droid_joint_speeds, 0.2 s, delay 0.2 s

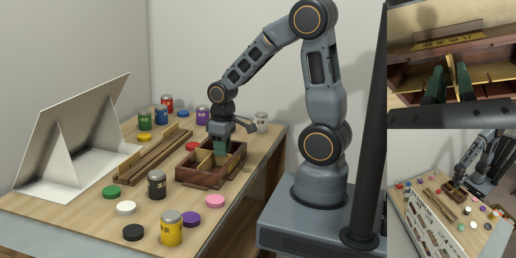R joints 9 5 134 0 41 -9, 367 -52 877, 0 0 -100, 1 100 0, 20. Torso joints 422. Base. Camera -63 1099 1444, 39 -84 -38, -91 -41 0

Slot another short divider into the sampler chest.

[0.09, 0.42, -0.69, 0.02, 0.26, 1.16, 0.72, 0.000, 0.000, 0.000, 0.00]
